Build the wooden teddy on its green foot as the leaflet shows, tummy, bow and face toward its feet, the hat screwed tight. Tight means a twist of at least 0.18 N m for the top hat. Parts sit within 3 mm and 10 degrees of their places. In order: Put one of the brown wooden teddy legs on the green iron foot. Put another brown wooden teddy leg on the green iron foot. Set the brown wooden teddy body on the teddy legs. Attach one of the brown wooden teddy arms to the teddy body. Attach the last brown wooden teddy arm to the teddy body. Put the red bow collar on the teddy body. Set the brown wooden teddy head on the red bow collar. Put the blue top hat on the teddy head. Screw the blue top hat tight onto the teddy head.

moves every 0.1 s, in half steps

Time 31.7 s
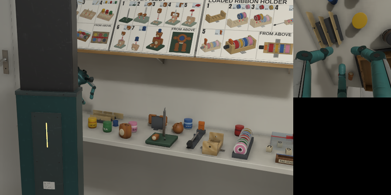C514 R421625744518596519412525459048t500468652i528516653m472516652e414585663

R398518574491418513500
R401524571491420513500
R407536565493424514500
R414544558496428514500
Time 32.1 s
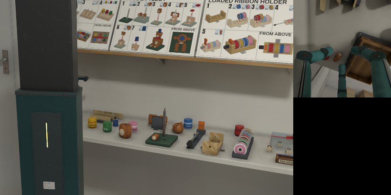C514 R399631759499598517449514415048t500468652i528516653m472516652e411585671

R431552546497442512500
R452554533498458511500
R471548519500474507500
R485536509501486506500
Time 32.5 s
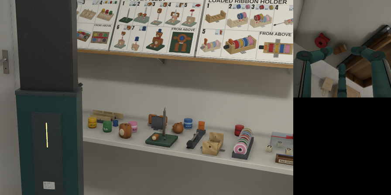C514 R388641766487598513478510403048t500468652i528516653m472516652e409585678

R492520504501494503500
hold
hold
hold
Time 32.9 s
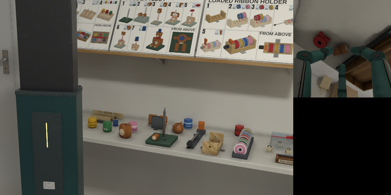C514 R387644766486598512481510402048t500468652i528516653m472516652e409585678

R501512498t500504500i495497500m504498500
R501524498500498500500
R501532498m504498500
R500532500t500504500i495497500m504498500
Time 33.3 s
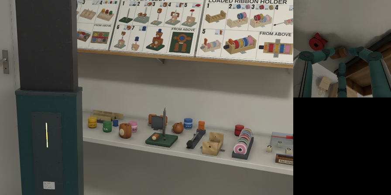C514 R387648766486598512482510402039t500471652i523514653m475514652e409585679

R500526500t500504500i495497500m504498500
R500518500m504498500
R500510500t500504500i495497499m504498500
Rt500504500i495497499m504498500
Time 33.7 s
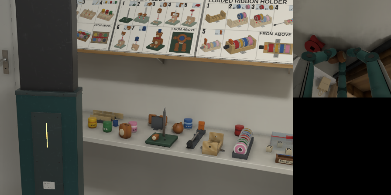C514 R387653766486598512482510402028t500476652i518510652m480512652e409585679

Ri496497500m504498500
Rt500504500i496498500m504498500
Rt500499500i497498500m500500499
Ri496498500m499500500
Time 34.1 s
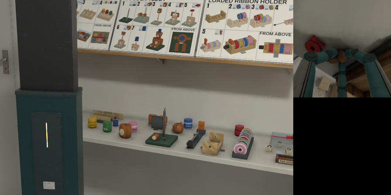C514 R387653766486598512482510402023t500478652i514508652m481511652e409585679

Ri496498500
Ri496498500
Ri495497500
R500498500t500502499i497498498m504498498
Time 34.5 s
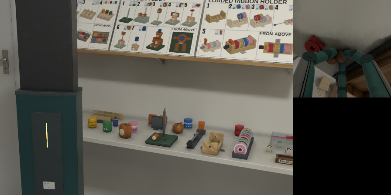C514 R387653766486598512482510402022t500477652i510506653m480511653e409585679

R500492500t500505498i494497496m507496497
R500482500
R500472500t500505499
R500468500
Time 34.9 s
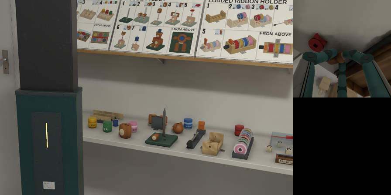C514 R387648766486598512482510402020t500478652i510506652m482511652e409585679

R500478500
Rm507496497
hold
hold
R511494498500510507500
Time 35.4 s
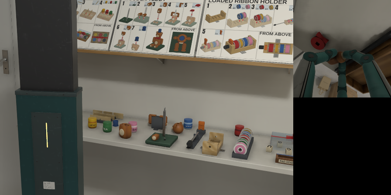C514 R387646766486598512482510402020t500478652i510506652m482511652e409585678

R523490494498522513500
R537486488497538522500
R549480484496550531500
R560476482496560536500
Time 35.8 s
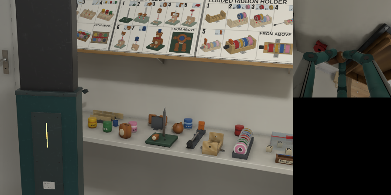C514 R394643764473595516456503410020t500478652i510506652m482511652e411585674

R566474479495566537500
R568472477495570537500t500506497i494497497m508495497
R569472476495570537500t500507497i494496497m509495496
R567474475496570538500i493496496
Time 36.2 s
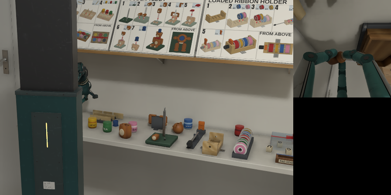C514 R408637759459586531420482443020t500478652i510506652m482511652e411585666

R567476475496568538500
R565476474495568537500
R565476474495570537500
R564478472496570536500
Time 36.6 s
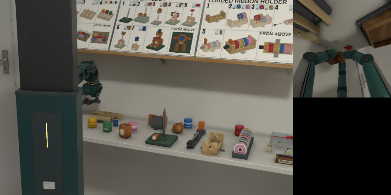C514 R422631754457574551411455490019t500478652i510506652m482510652e408584662

R562480471496568536500
R561482469496568538500
R561482469498568539500
R559484469501568539500
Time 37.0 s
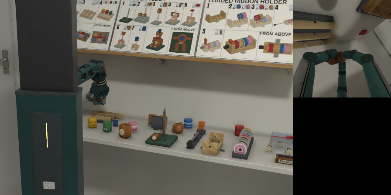C514 R436626748468564570434432533019t500478652i510506652m482510652e404584661

R557486468502570537500
R555488464504570538500
R553488463505570537500
R550488464509570534500
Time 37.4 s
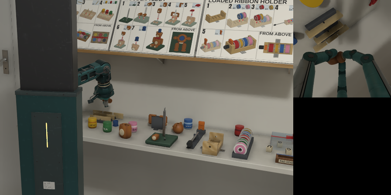C514 R449623741492556582480418554019t500478652i510506652m482510652e400584661

R549490463510570533500
R548492460511570534500i495497498m508496497
R548492460511570534500i494497497m509495496
R546492459514570533500t500507497
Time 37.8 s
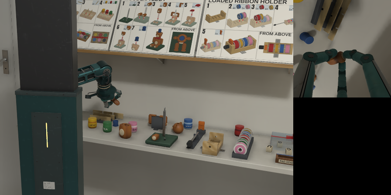C514 R459621733519551584523415547020t500478652i510506652m482510652e394583662

R545492458515570532500
R544494455517570533500t500505498i496498498m507497497
R542494454517570533500
R541494453520572532500
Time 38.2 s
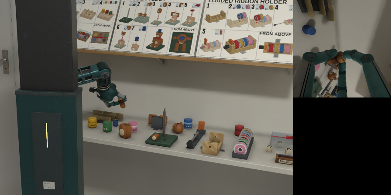C514 R471619722551551569564424509020t500478652i510506652m482511652e390582664

R541496453521572530500
R541496453521570530500
R539496452523570530500
R537496450525570528500
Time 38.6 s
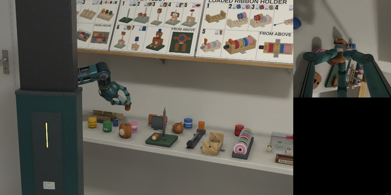C514 R480619711570556545572443460020t500478652i510506652m482511652e388582667

R537498450526570529500
R539498449527568528500
R539500449527568528500
R539502449529568529500
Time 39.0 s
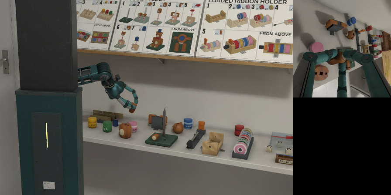C514 R489619699573565520550469419020t500478652i510506652m482511652e390582669

R539502449532568528500
R537504448532568528500
R535504451528564526500
R523502469518540517500
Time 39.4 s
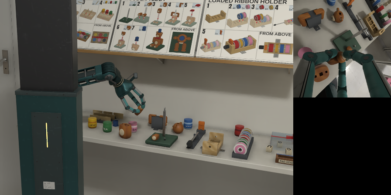C514 R497620688563577502507496400020t500478652i510506652m482511652e396584671

R507502490507514504500
hold
hold
hold
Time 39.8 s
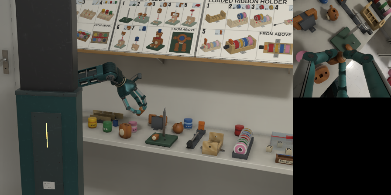C514 R497620686562579500501500400020t500478652i510506652m482511652e397584671

hold
R518504480514526512500m507497497
R534508460530554524500m507497497
R542510451535566528500m507497497
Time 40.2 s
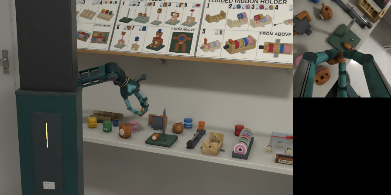C514 R501621682554584497481509402020t500478652i510506652m482511652e401584671

R542514451535568528500m507497497
R542520454535566528500m507497497
R542524458536566526500m508497497
R541528463533564526500m508497497
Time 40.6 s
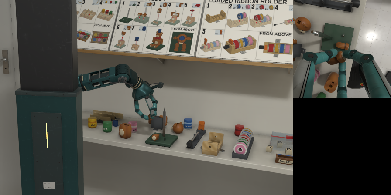C514 R509625672534594499434523428020t500478652i510506652m482511652e413585670

R544532466533562526500t500506498i495497498m509497497
R545540472531560525500t500507497i494497497m510496496
R541546474528558526500i493496497m510496496
R534548481525550524500m510496496
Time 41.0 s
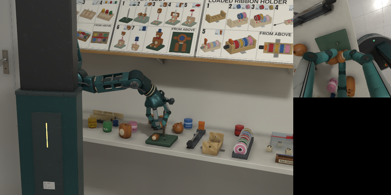C514 R518634666516598510406519470019t500478652i510506652m482510652e427583667

R528548487520540518500m510496496
R516542494511524509500m510496495
R505534496505510503500m510496495
R498518499i495497497m509497496
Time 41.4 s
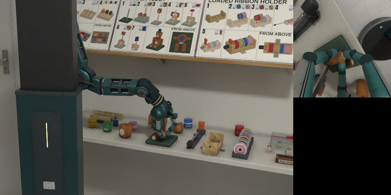C514 R522644664510598518401511491019t500478652i510506652m482510652e435582666

Rt500505498i496498497m507498497
Rm507498497
R500500500i496498498m507498498
Rm508498497
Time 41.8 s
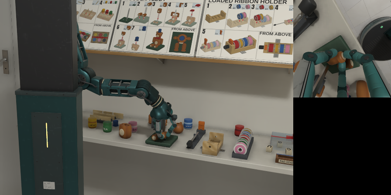C514 R522644664510598518401512491020t500478652i510506652m482511652e434582666

R502502501494502501500m508498497
R502504504492502502500m508498497
R502506504m508498497
R500510500497500501500m508498497
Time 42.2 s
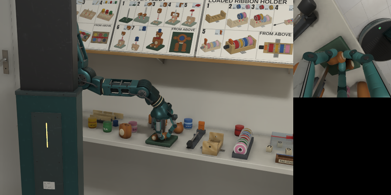C514 R522645664510599514401511492020t500478652i510506652m482511652e435582666

R498512499m508498497
R500512500m508498497
R500512500i495497497m507499498
R500510500i494497497m507499498
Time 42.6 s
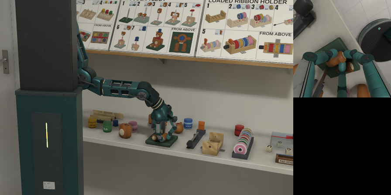C514 R522647664509599514401510492020t500479652i511506653m483510652e435582666

Rm507499498
Rm507499498
Rt500504499i494497497m507499498
Ri493496497m507499498
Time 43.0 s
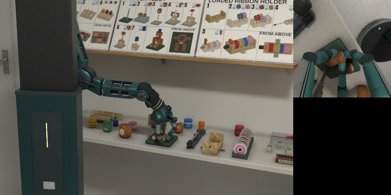C514 R522648664509599514401511492020t500479652i511506653m482510652e435582666

Rt500502499i497498498m504499499
Rt500500499i501500500m500500499
Rt500499500m499501500
Rt500498500i502501500m498501500
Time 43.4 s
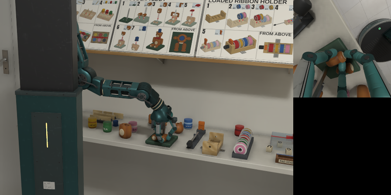C514 R522648664509599514401511492022t500478652i512507653m482511652e435582666

Rt500498500i502501500m498501500
Rt500497500i503502500m497502500
Ri502501500
Rt500499500
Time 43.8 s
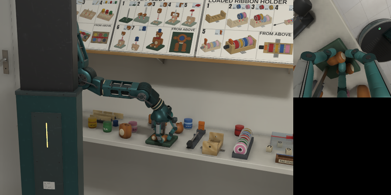C514 R522648664509599514401511492027t500475652i515508653m480512652e435582666

R499494502t500502500
R499484502t500503500
R500474500t500502500i503502500
R500468500t500500501i507504500m500500501
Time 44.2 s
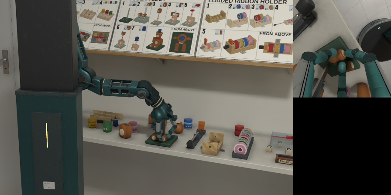C514 R522646664509599514401511492027t500477652i515509653m478512652e435582667

R500474500t500499501
R500488500
Rt500499500
hold
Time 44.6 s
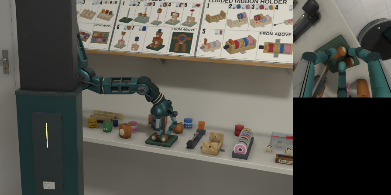C514 R522642664509599514401511492033t500476653i521512653m478513653e434582667

hold
R493490503501500496500t500494500i505503500m496503500
R480478508501500491500t500489500i509505500m491505500
R457466522501500484500t500484500i514508500m486508500
